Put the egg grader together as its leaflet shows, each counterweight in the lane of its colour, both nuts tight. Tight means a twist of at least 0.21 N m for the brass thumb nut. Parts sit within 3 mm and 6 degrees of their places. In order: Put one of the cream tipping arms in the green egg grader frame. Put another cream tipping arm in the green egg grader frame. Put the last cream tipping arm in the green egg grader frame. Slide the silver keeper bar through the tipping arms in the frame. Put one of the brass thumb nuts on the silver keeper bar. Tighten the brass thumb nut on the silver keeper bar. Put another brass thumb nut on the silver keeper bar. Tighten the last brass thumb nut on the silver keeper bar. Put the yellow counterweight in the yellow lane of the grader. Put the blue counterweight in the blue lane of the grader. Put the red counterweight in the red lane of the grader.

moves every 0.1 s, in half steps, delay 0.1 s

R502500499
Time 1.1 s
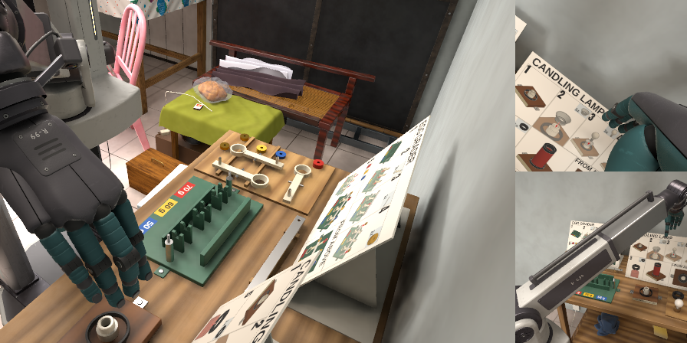C538 R474577314500600500583500445093t515490622i521603619m504605623r487605619l472601598e440537348

hold
Ri501500500r500493502l500498501
Ri502500500m501500500r500464501l501481507
Rm502500500r501442485l504457503
Rm502500500r503438464l509439482
Ri501500500r504461461l509451468
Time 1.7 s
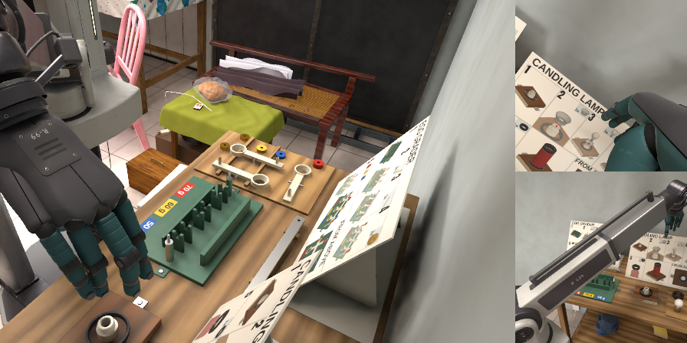C538 R474577314500600500583500445093t515490622i523603619m505605623r487559615l474571605e440537348

Rr503483471
Rr501496487l503492484
Rl502498494
Rr500500498
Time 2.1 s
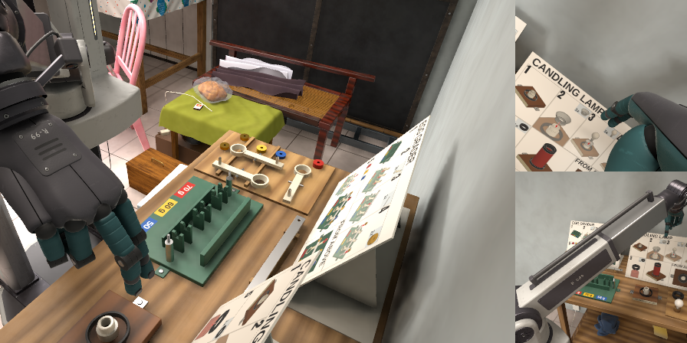C538 R474577314500600500583500445093t515490622i524603619m506605623r491532580l481533573e440537348

Rl501500498 B499500500
B498500500
B496500500
B495500500
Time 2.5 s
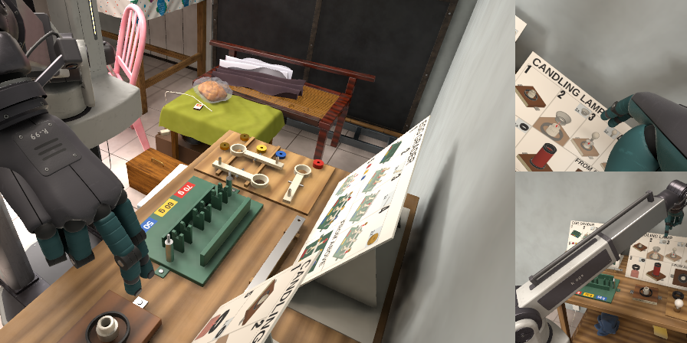C538 R473577315500600500583500445093t515490622i524603619m506605623r491532579l481532571e440537348

B495500500
B494500500
B493500500
B491500500
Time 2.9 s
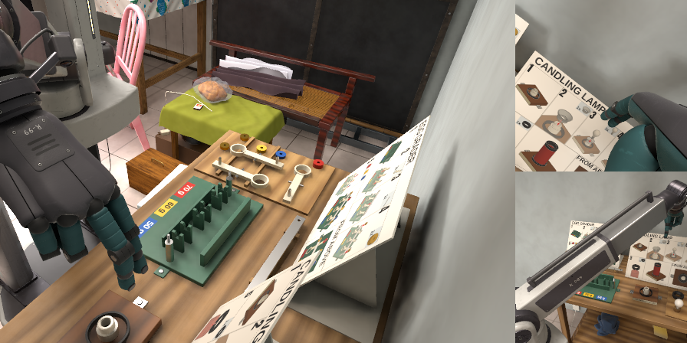C538 R471577316500600500583500445093t515490622i524603619m506605623r491532579l481532571e437537350

B491500500
B490500500
B490500500
B489500500
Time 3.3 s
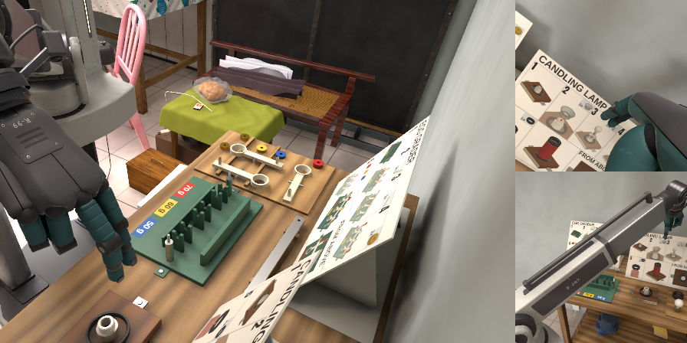C538 R468577318500600500583500445093t515490622i524603619m506605623r491532579l481532571e434537352

B489500500
B489500500
B489500500
B489500500
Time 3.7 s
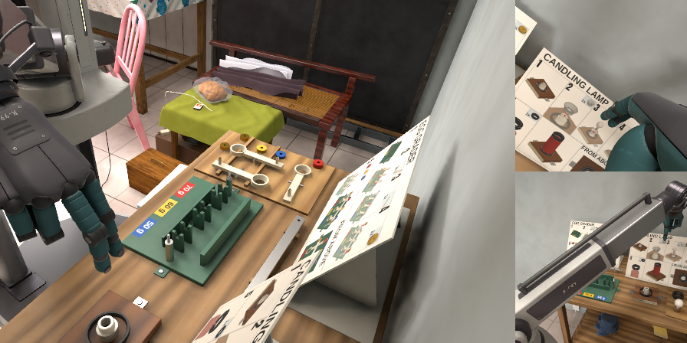C538 R464577321500600500583500445093t515490622i524603619m506605623r491532579l481532571e430537355

B489500500
B489500500
B490500500
B490500500
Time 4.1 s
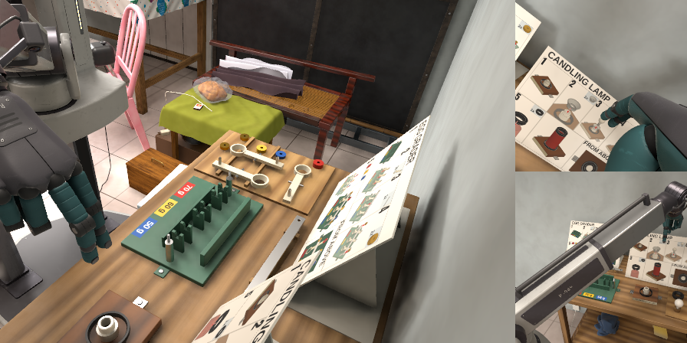C538 R460577323500600500583500445093t515490622i524603619m506605623r491532579l481532571e427537357

B491500500
B492500500
B493500500
B493500500
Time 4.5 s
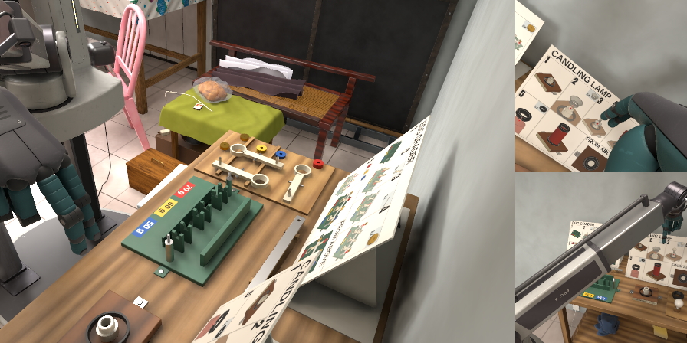C538 R457577325500600500583500445093t515490622i524603619m506605623r491532579l481532571e424537359

B494500500
B495500500
B496500500
hold
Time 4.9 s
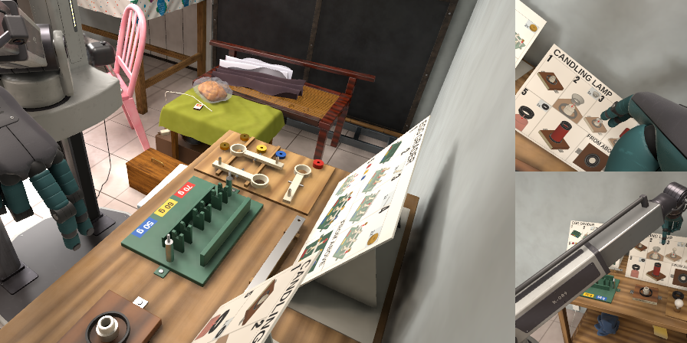C538 R455577327500600500583500445093t515490622i524603619m506605623r491532579l481532571e422537360

hold
hold
hold
hold
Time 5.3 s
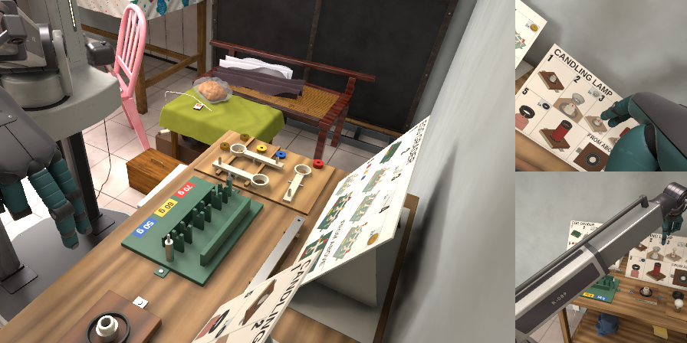C538 R455577327500600500583500445093t515490622i524603619m506605623r491532579l481532571e422537360

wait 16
R502502499
Re500500500
Re500498500
Re500498500
Re499496503
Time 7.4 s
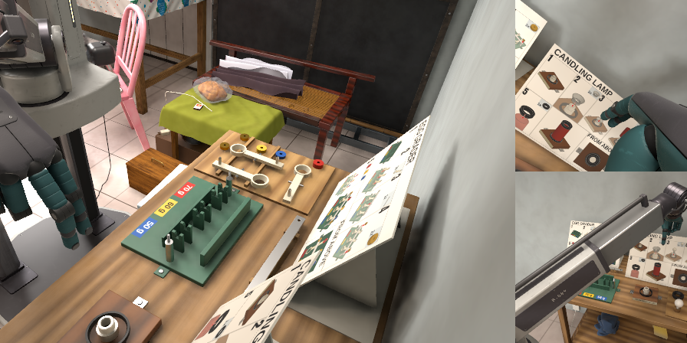C538 R455577327500600500583500445093t515490622i524603619m506605623r491532579l481532571e422537360

Re499496503
Re499494503
Re501496502
R502498499
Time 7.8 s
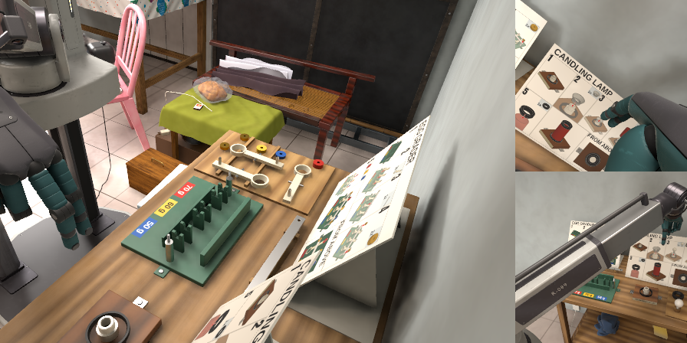C538 R455577327500600500583500445093t515490622i524603619m506605623r491532579l481532571e422536361

Re500496500
hold
hold
hold
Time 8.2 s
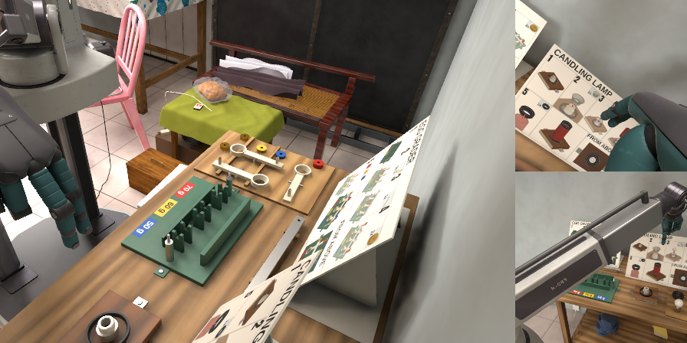C538 R455577327500600500583500445093t515490622i524603619m506605623r491532579l481532571e422536361

hold
hold
R510512520500508500500t500502500i500499500m500499500
R520524546500516500500t500505500i500496501m500495500
R534538575500524500500t500508500i500493502m500492500
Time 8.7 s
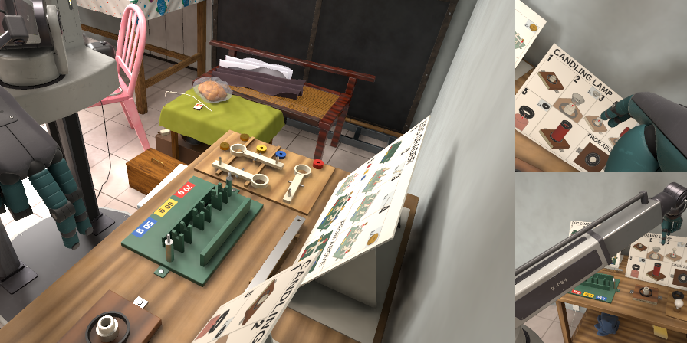C538 R456579329500600500581500442093t515491622i524603619m506605623r491532579l481532571e423538366

R542548591500532500500t500510500i500491503m500490500
R546554602500536500500t500511500i500491503m500489500
R548556606500536500500t500511500i500491502m500489500
R546554607500536500500t500511500i500491501m500489500
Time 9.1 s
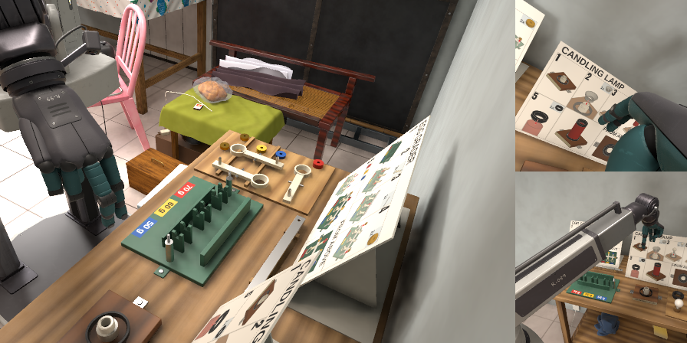C538 R465589349500600500566500424074t515503622i524592622m506592623r491532579l481532571e432548391

R546554607501536502500t500509500i500490501m500489500
R548554608503536501500t500507500i500490500m500488500
R548554608502536499500t500505500i500490500m500490500
R546554607500536500500t500505500i500492500m500495500
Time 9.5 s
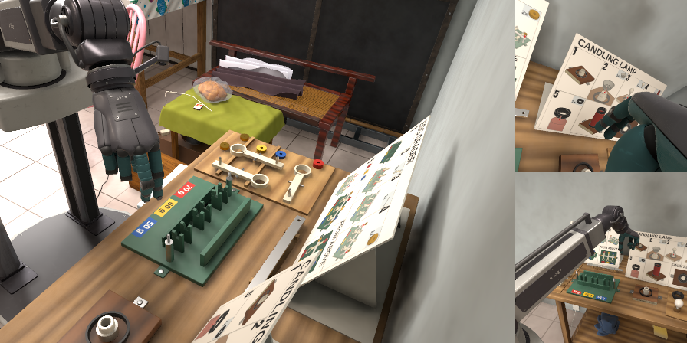C538 R474600372500600500544500410051t515514622i524580623m506578623r491532579l481532571e443558415

R546554607500534500500t500506500i500498500m500497500
R544554607502534499500t500506500i500498500
R544554607502534499500t500503499i500494499m500495499r500499498l501500499
R542554608503536501500t500496500i500498500m500499500r500499499l501500500
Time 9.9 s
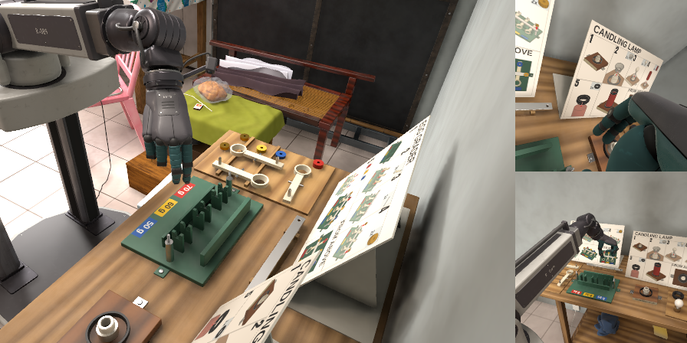C538 R483611394500600499519499402039t515520622i524575623m506574623r491532579l481532571e454567437

R542554608503536501500t500499500m500501500
R540552609502534499500t500503500i500501500m500501500
R538552610502534499500t500503500i500501500m500501500
R535554611504536500500
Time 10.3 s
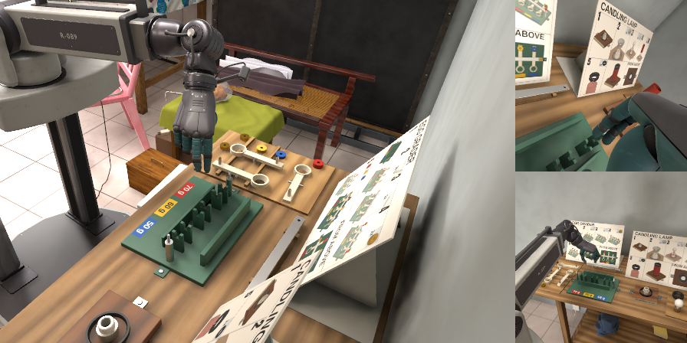C538 R491622418500600498494498400037t515520622i524573623m506573623r491531578l482532570e467576457

R535554611504536500500
R532552610504534500500
R531554608504534500500
R527560597503532501500
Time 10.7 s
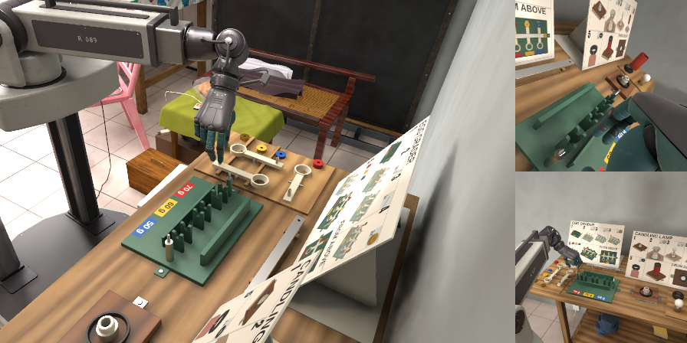C538 R497633441500600499469499405037t515521622i524574623m506573623r491531578l482532571e479585475

R523566581503526501500
R514560548504516500500
R507548517
R502526499
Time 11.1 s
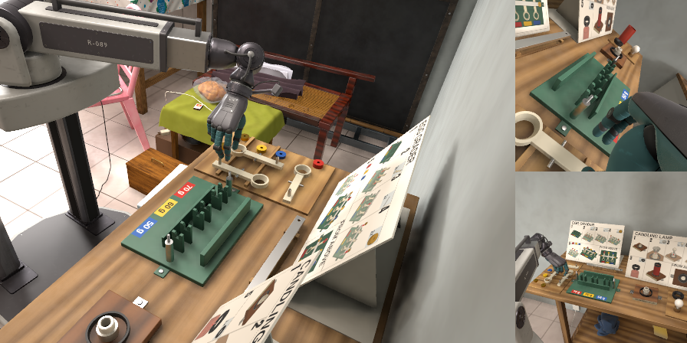C538 R501646456500600498455499411037t515521622i524574623m506573623r491531578l482532571e485595483

R501510497
hold
hold
hold
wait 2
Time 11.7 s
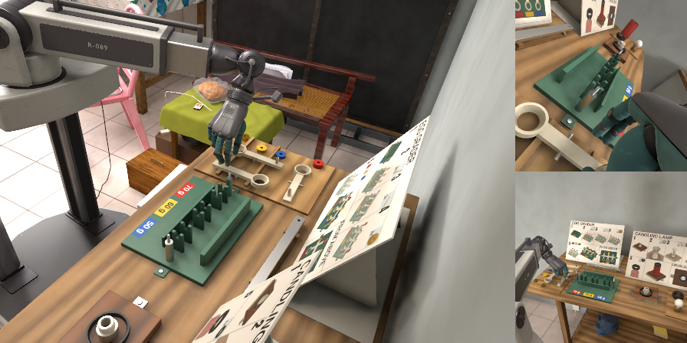C538 R501648456500600500455500411037t515521622i524574623m506573623r491531578l482532571e485596483

R500500496
hold
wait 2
R502514495
R504530494500502500500
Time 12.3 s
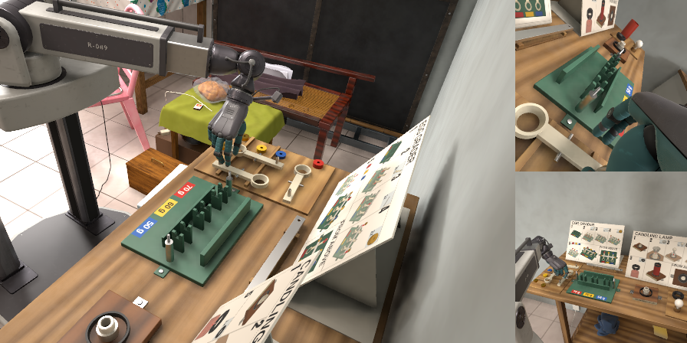C538 R501648456500600500455500411037t515521622i524574623m506573623r491531578l482532571e486596483

R502536495
R500532496
R501526497
R501522497
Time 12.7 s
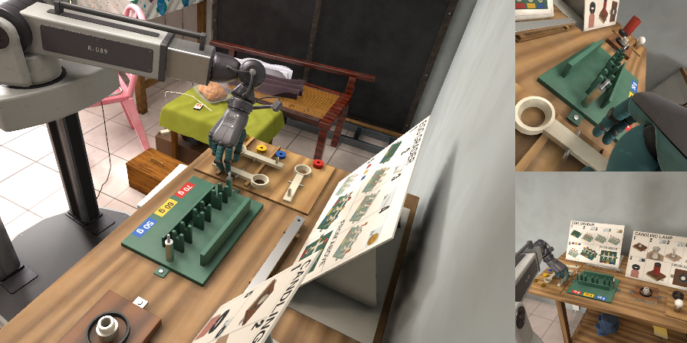C538 R502655455500600500454500411037t515521622i524574623m506573623r491531578l482532571e486602482

R501512497
hold
hold
Rt500502500i500497500m500499500
Rt500505500i500494500m500495500
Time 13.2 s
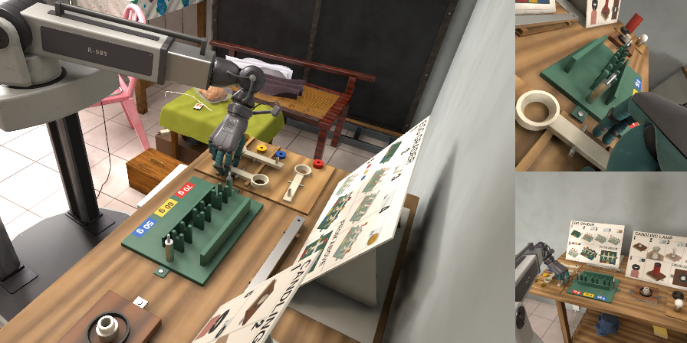C538 R502658455500600500454500411037t515521622i524573623m506573623r491531578l482532571e486603482

Ri500494500
Rt500505500i500494500m500495500
Rt500504500i500494500m500495500
Rt500504500i500494499m500495500
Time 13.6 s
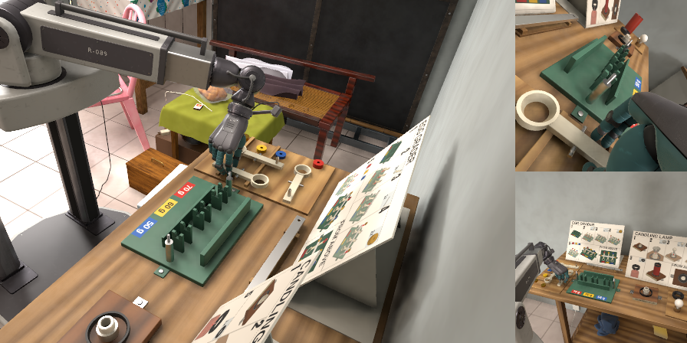C538 R502658455500600500454500411024t516527622i524565623m506567623r491531578l482532571e486603482

Rt499504500i500494499m500495500
Rt499504500m500495500
Rt499500500i500502500m500495500
Rt500502499i500502500m501500500
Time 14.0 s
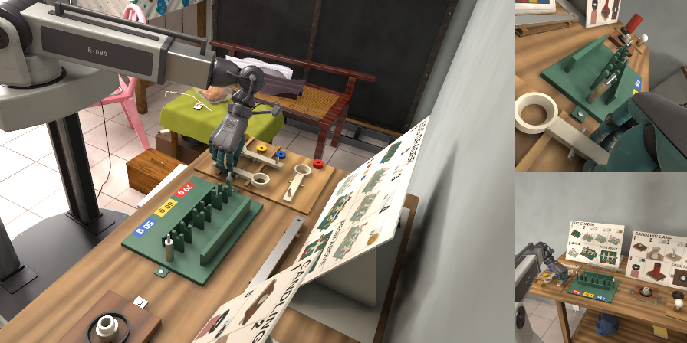C538 R502658455500600500454500411018t515529623i524562623m506562623r491531578l482532571e486603482

Rt501508498i499499500m500498499r500500498l501500499
Rt502514495i499495499m500495497r500499496l501499497
R499496498t502516495i499493499m499492497l502499496
R499474498i499493498m499492496r500499496l502499496
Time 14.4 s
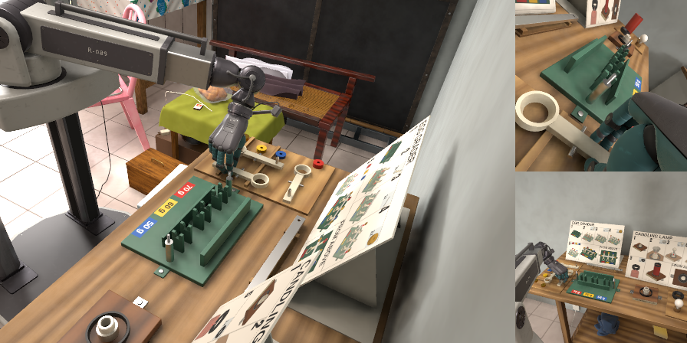C538 R502657455500600500454500411016t515532621i524563623m506562623r492530575l482531568e486603482

R500446496i499492498m499491496r500499496l502500496
R503418492500494500500r500499496l501499496
R506408483498484501500t501514495m500492497r500499496l501499496
R513426461497460503500r500499496l501499496
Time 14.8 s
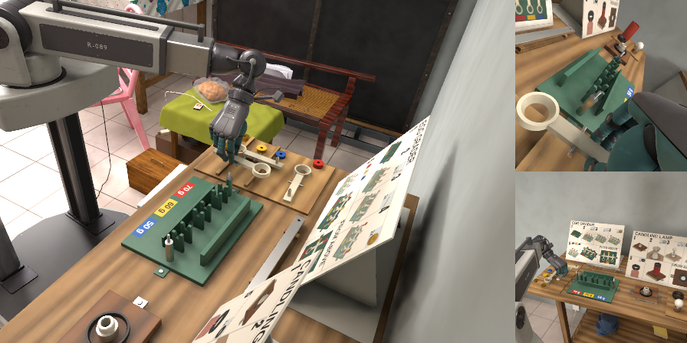C538 R502642454500600499459499409015t515532622i524562623m506562622r492529572l483530563e485591482

R519456439497436503500r500499496
R523482427495420504500r500499496l501500498
R521494421495414504500r500499496
R514500421496414506500
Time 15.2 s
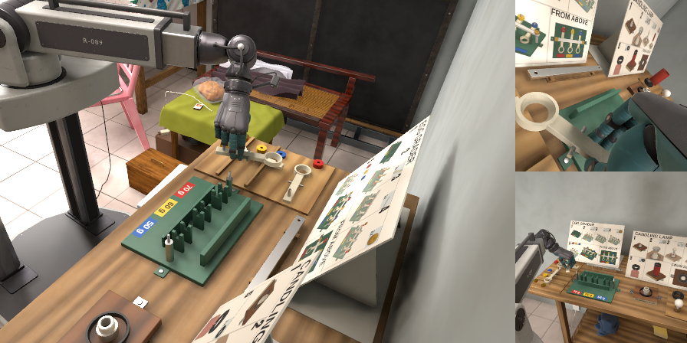C538 R507636440497600497509497400015t515532622i524562623m506562623r492528568l484530559e477587472

R507502420496414506500t500514495r500500496l500501499
R500502423496414506500
R494500425496414506500
R488498425496414506500
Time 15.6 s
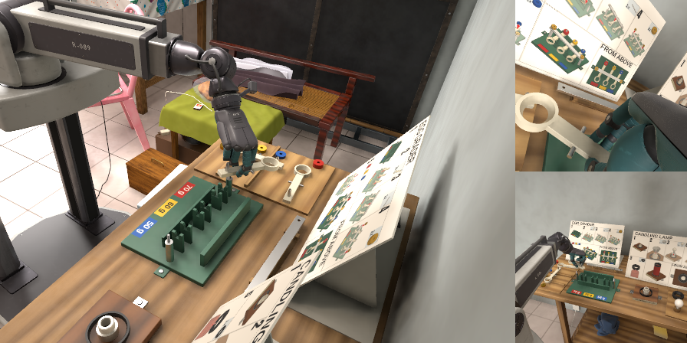C538 R507637425494600493565498424015t515532622i524562623m506562623r492528565l483530557e465586455

R484500427497414508500
R481500430497414510500
R479500431500414511500
R474500433501414513500
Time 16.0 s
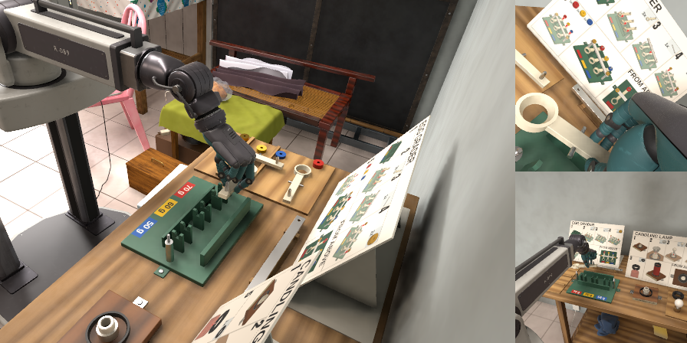C538 R504637410493599487597504476015t515532622i524562623m506562623r492528565l483530557e458585433

R471500436501416513500
R469500441501416514500
R466502445502416516500
R463502448503414518500
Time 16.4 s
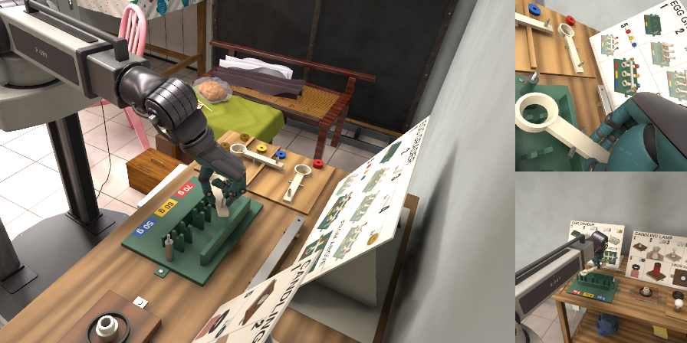C538 R497637398491598482593514535015t515532622i524562623m506562623r492528565l483530557e458583410

R460502451504416520500
R460502453504418522500
R462506459505424519500
R474520472504446516500
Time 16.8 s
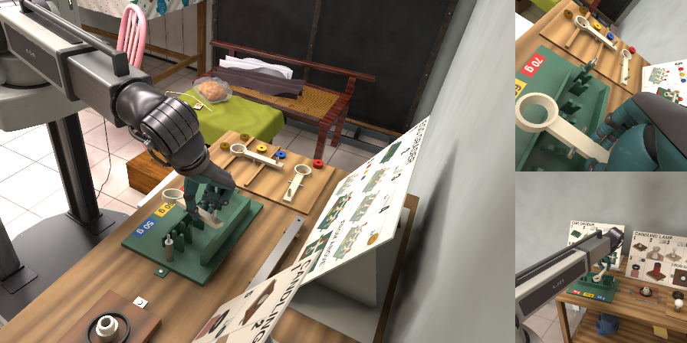C538 R489637389490597479556523580015t515532622i524562623m506562623r492528565l483530557e464582393

R486532486502472510500
R496524495
R499510498501498502500
hold
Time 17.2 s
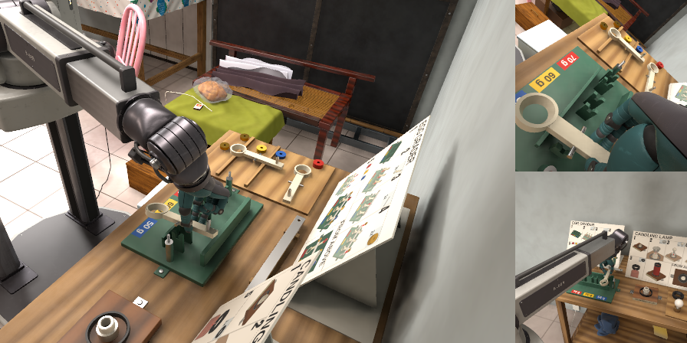C538 R487641387489597478544524586015t515532622i524562623m506562623r492528565l483530557e466586390

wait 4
R500500500
hold
hold
hold
R500512500505502502500
R500524500508502505500
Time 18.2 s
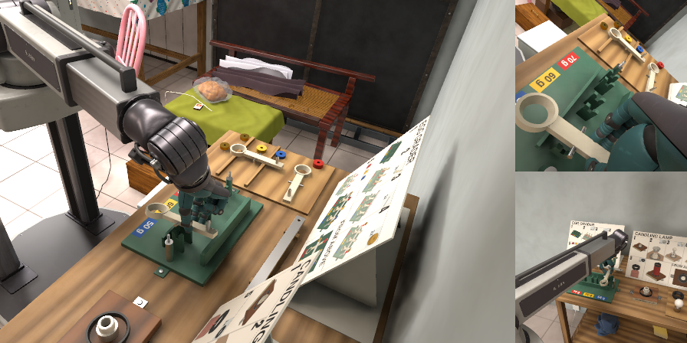C538 R487642387489597479544524586015t515532622i524562623m506562623r492528565l483530557e466587390

R500524500508502503500
R502516499
R500510500
R501506502
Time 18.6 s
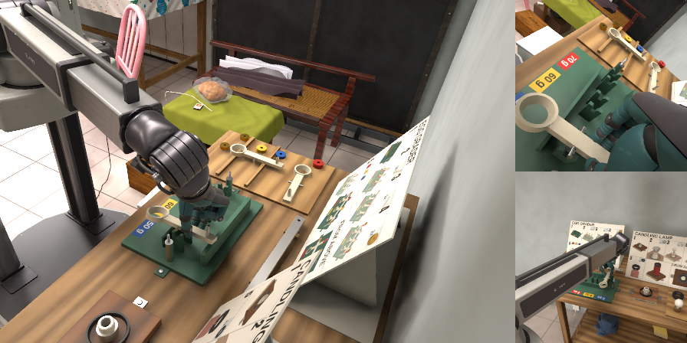C538 R487646388486598483545521587015t515532622i524562623m506562623r492528565l483530557e467590389

R501504502
R503504501504500499500
R499506498515500494500
R497510493523500489500
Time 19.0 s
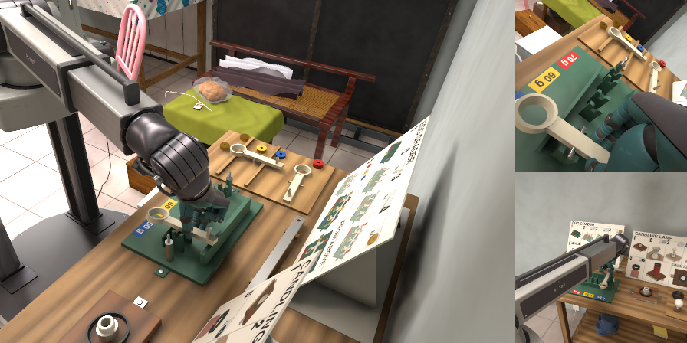C538 R487647388487598485545519587015t514531622i524561622m506562623r492528565l483530557e466592387

R496516491526500485500t503514496i499494499r500501498l500501500
R496516491526500485500
R496512495518500491500
hold
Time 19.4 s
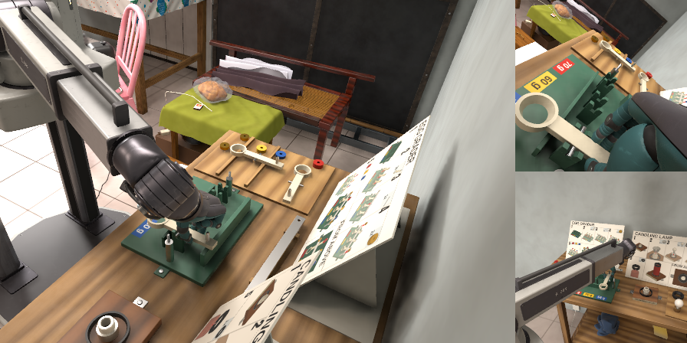C538 R487650388497600503546499589015t515531622i524561623m506561623r492529564l483531557e462598378

hold
hold
Rt500507498i500497500m500496499
Rt500501500i500501500m500501500r500499500
Rt500499500r500499500
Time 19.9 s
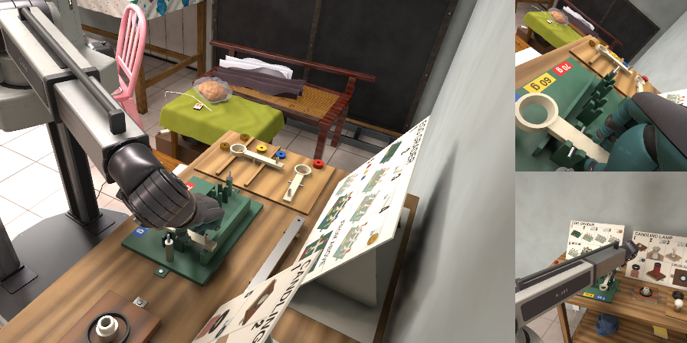C538 R487650388497600504546497589016t515530622i523561623m506562623r492529564l483531557e462598378

Ri500501500r500500499
Rt500499499i500501500m500501499r500501500
Rt500499500i500502501m500501500
Rt500496500i500507500m500505500
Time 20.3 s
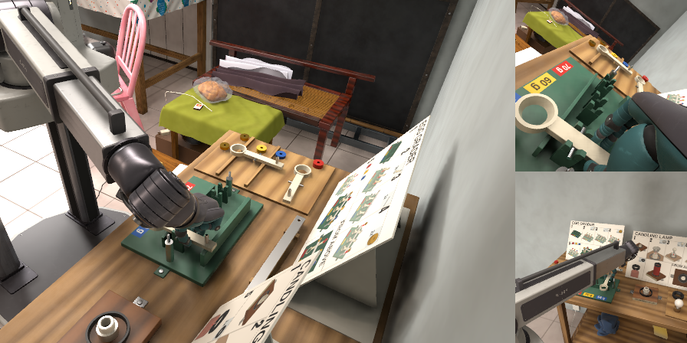C538 R486650388497600504546497589020t515528622i523562623m506563622r492529565l483531557e462598378

Ri501509500r500500505l499501504
Rt500498500i501510500r499499506l500500506
Ri501507499m500502500r499501509l500500510
Rt500501500i500500499r499502508l500501507
